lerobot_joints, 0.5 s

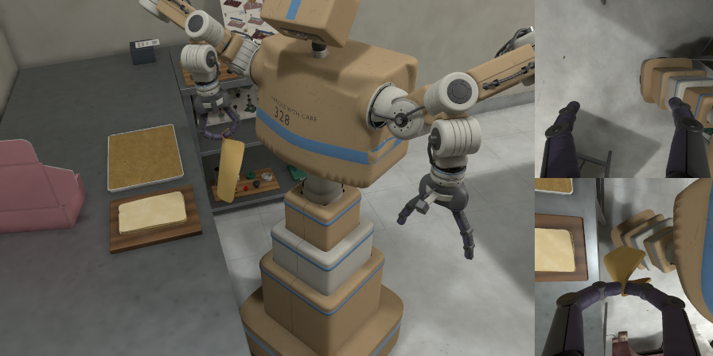R joints 140 23 -102 124 -63 46 49, 256 -136 229, -12 7 -99, -86 50 14, 0, tips 0 -10 130, 0 7 131. L joints 19 132 -4 132 -71 40 -140, 213 459 215, 0 0 -100, 0 -100 0, 126, tips 0 75 146, 0 -74 147. Torso joints 450. Base. Camera 915 734 904, -54 -59 -60, -70 71 -6
{"right_j1.pos": 140.3, "right_j2.pos": 23.2, "right_j3.pos": -101.9, "right_j4.pos": 123.6, "right_j5.pos": -62.6, "right_j6.pos": 46.3, "right_j7.pos": 48.6, "right_grip.pos": 0, "right_thumb_x.pos": 0.0, "right_thumb_y.pos": -9.5, "right_thumb_z.pos": 130.3, "right_index_x.pos": 0.0, "right_index_y.pos": 6.9, "right_index_z.pos": 131.5, "left_j1.pos": 18.9, "left_j2.pos": 132.4, "left_j3.pos": -4.3, "left_j4.pos": 131.7, "left_j5.pos": -70.9, "left_j6.pos": 39.8, "left_j7.pos": -139.6, "left_grip.pos": 100, "left_thumb_x.pos": 0.0, "left_thumb_y.pos": 74.6, "left_thumb_z.pos": 146.0, "left_index_x.pos": 0.0, "left_index_y.pos": -74.1, "left_index_z.pos": 146.5, "t1.pos": 450.5, "forward.pos": 0.0, "left.pos": 0.0, "turn_left.pos": 0.0}

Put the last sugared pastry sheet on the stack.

{"right_j1.pos": 129.1, "right_j2.pos": 24.6, "right_j3.pos": -108.4, "right_j4.pos": 126.8, "right_j5.pos": -61.3, "right_j6.pos": 31.1, "right_j7.pos": 45.5, "right_grip.pos": 0, "right_thumb_x.pos": 0.0, "right_thumb_y.pos": -1.8, "right_thumb_z.pos": 125.5, "right_index_x.pos": 0.0, "right_index_y.pos": -6.0, "right_index_z.pos": 123.6, "left_j1.pos": 18.9, "left_j2.pos": 132.4, "left_j3.pos": -4.3, "left_j4.pos": 131.7, "left_j5.pos": -70.9, "left_j6.pos": 39.8, "left_j7.pos": -139.6, "left_grip.pos": 100, "left_thumb_x.pos": 0.0, "left_thumb_y.pos": 74.6, "left_thumb_z.pos": 146.0, "left_index_x.pos": 0.0, "left_index_y.pos": -74.1, "left_index_z.pos": 146.5, "t1.pos": 450.5, "forward.pos": 0.0, "left.pos": 0.1, "turn_left.pos": 0.0}
